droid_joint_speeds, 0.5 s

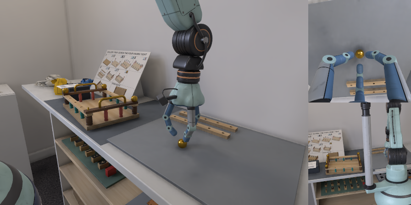R joints 14 27 113 3 33 -70, 422 -106 54, 0 0 -100, 59 81 0, 34, tips 0 -25 146, 22 12 146, -21 13 146. Torso joints 280. Base. Camera 33 -362 284, 69 66 -30, 70 -71 3

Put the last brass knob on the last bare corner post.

[0.00, 0.09, 0.01, 0.01, -0.09, -0.01, 0.76, 0.000, 0.000, 0.000, 0.000, 0.000, 0.000, 0.000, 0.000, 0.000, 0.000, 0.000, 0.000, 0.000]
